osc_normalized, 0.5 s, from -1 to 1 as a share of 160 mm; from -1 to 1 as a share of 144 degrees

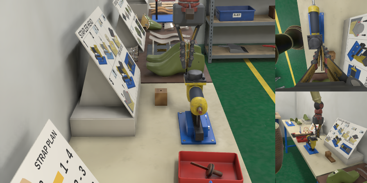R 520 62 992, 1 0 -100, 100 3 1, 3. Base. Camera 583 1171 1355, 8 -92 -39, -100 -7 -3

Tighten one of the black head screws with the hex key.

[-0.026, 0.018, 0.001, 0.007, 0.001, -0.412, 1.00, 0.000, 0.000, 0.000]
